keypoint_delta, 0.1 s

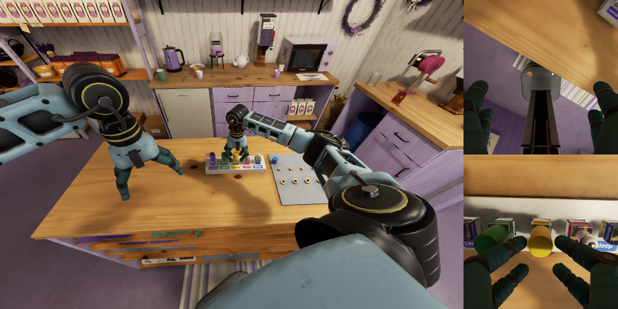R 21 537 492, 0 100 0, 100 0 7, 29, tips 18 -23 131, 19 23 131, -19 22 131, -19 -22 131. L -199 324 225, 0 100 0, 84 0 54, 112, tips 19 66 131, 19 -66 131, -19 -66 131, -19 66 131. Head -33 47. Camera 637, 0 73 68, 100 0 0

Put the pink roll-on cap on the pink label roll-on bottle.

R499496512505499501496499501t500501500m500500500r500500500 L500500500500500500500500500
